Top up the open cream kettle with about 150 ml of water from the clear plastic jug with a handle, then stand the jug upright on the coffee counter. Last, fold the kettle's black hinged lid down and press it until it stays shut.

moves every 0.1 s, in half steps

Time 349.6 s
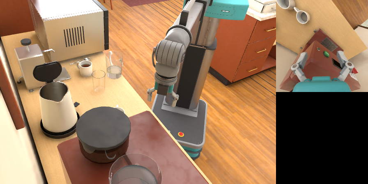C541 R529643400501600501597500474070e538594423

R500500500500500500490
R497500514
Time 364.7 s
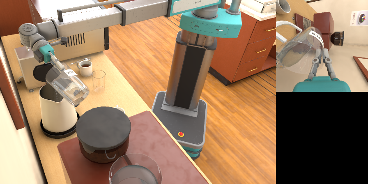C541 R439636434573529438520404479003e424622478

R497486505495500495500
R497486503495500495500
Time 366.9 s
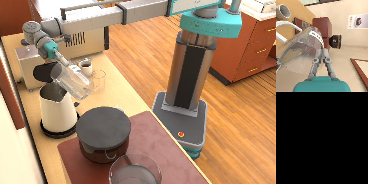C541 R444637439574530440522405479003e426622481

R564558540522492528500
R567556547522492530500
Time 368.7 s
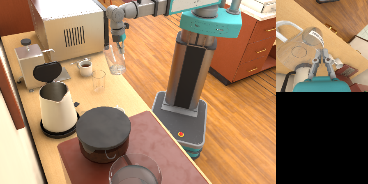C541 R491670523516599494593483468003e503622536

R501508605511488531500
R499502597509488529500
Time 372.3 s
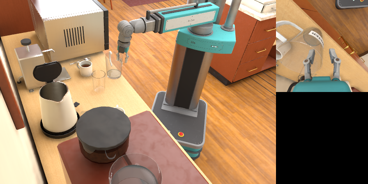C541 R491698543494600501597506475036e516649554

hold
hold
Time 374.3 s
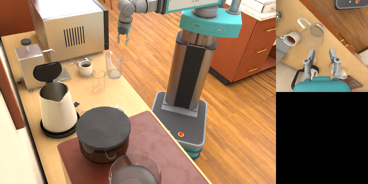C541 R491671543494600501597506475036e516622554

R483502484498506493464
R465502467496512485500
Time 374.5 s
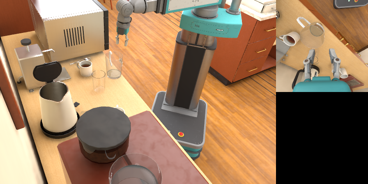C541 R489671541497600500596503472034e514622553

R445500448493516478500
R435496439492520475500
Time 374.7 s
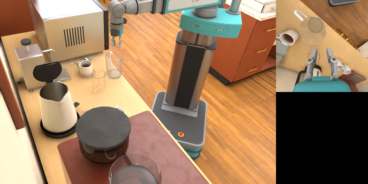C541 R482671535506600497594494466020e504622548

R432494434490522475500
R430494434488522474500
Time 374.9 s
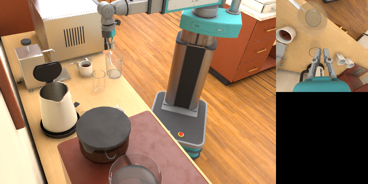C541 R474670527515599493590483459002e492622543

R430490434488522474500
R432488434486522474500
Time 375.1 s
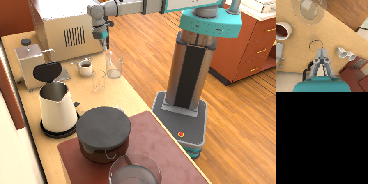C541 R467669520524596487584473453000e480622539

R430484434484522473500
R429482435483522475500
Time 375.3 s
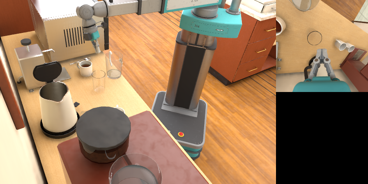C541 R459667513531592479576462448000e469622535

R430480434483522477500
R432478432482522479500
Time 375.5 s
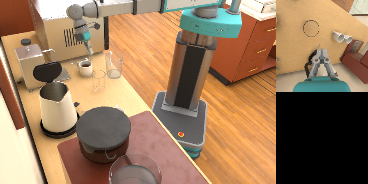C541 R451665506537588470569453445000e458622531

R430474432480522479500
R430472434480522479500
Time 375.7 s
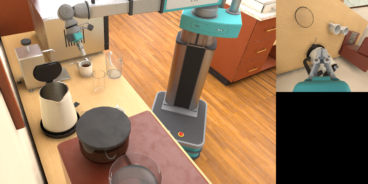C541 R444662498541582461560443443000e449622528

R430470434480522481500
R430468434478524482500
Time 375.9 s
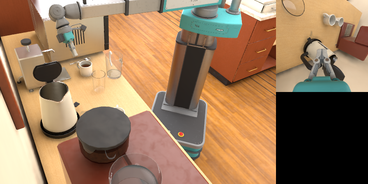C541 R436659491543576452551435443000e440622525

R430466434478524482500
R432466434478522482500
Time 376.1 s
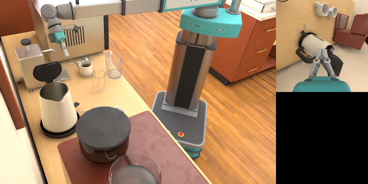C541 R428656484543569442541428444000e432622523

R437466427477522484500
R451468422481520487500
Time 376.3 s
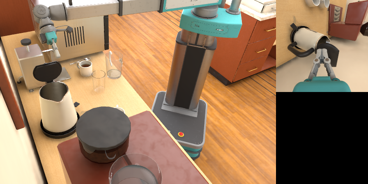C541 R421652476542562433533421447000e425622519

R483482424489514493500
R514496425
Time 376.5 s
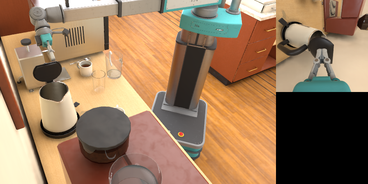C541 R420651468540559430529419448000e423622514

R533508432505502505500
R536518437510500509500
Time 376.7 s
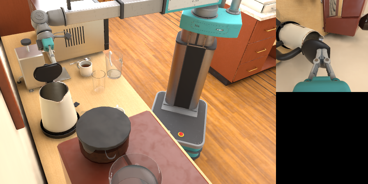C541 R424652460539562432530421446000e426622507

R535528443518500511500
R531536448525500514500
